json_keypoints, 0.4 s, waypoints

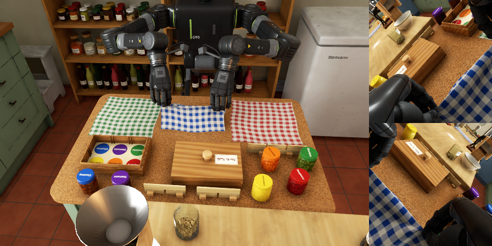R 626 -115 953, 1 0 -100, 97 25 1, 0, tips 13 51 120, 21 54 125, 4 57 124, -13 52 122, -28 53 109. L 634 74 946, -1 0 -100, -96 27 1, 0, tips 16 -47 122, 19 -59 126, 3 -54 124, -12 -50 122, -27 -52 109. Base. Camera 1469 63 1590, -75 -10 -66, -10 99 -3
{"right": {"points": [625.5, -114.6, 1072.6, 616.5, -117.0, 952.6, 635.8, -112.0, 952.7], "thumb": [13.4, 51.1, 120.3], "index": [21.3, 54.1, 125.0], "middle": [4.1, 57.0, 124.3], "ring": [-12.6, 51.9, 121.7], "little": [-27.9, 53.1, 109.2]}, "left": {"points": [635.3, 73.6, 1066.0, 624.2, 76.5, 946.1, 643.4, 71.2, 945.9], "thumb": [15.6, -46.8, 121.7], "index": [19.4, -58.9, 126.3], "middle": [3.5, -53.7, 124.4], "ring": [-12.3, -50.1, 121.7], "little": [-27.4, -52.1, 109.4]}, "base": [0.0, 0.0, 0.000]}

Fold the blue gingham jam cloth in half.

{"right": {"points": [638.6, -114.7, 1102.4, 629.6, -117.2, 982.4, 648.9, -112.0, 982.5], "thumb": [18.5, 69.0, 110.3], "index": [19.8, 38.9, 118.1], "middle": [4.4, 51.3, 121.9], "ring": [-12.6, 52.3, 121.7], "little": [-27.8, 53.1, 109.2]}, "left": {"points": [643.4, 73.6, 1095.1, 632.0, 76.3, 975.3, 651.3, 71.0, 975.0], "thumb": [18.8, -68.3, 109.9], "index": [19.9, -39.1, 118.2], "middle": [4.0, -48.1, 121.6], "ring": [-12.3, -50.8, 121.7], "little": [-27.3, -52.1, 109.4]}, "base": [-0.1, 0.0, 0.000]}
